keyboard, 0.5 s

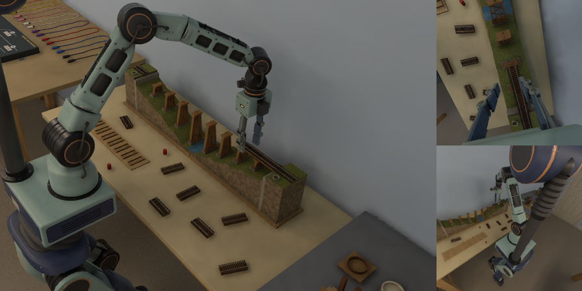R 151 915 1219, 1 100 0, 76 0 65, 53. Base. Camera 1112, 4 61 79, 100 -6 0

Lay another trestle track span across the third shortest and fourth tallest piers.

> a67 f19 s89
